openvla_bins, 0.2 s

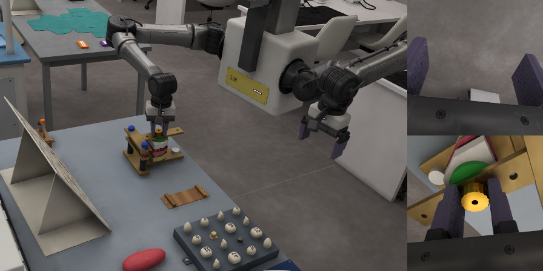R -155 -19 1576, -13 85 52, -97 0 -24, 29. L 308 21 1202, -13 84 52, -67 -46 58, 94. Base. Camera 948, 13 -85 -52

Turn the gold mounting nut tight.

128 129 129 128 128 128 1 128 128 128 128 128 128 255 128 128 128
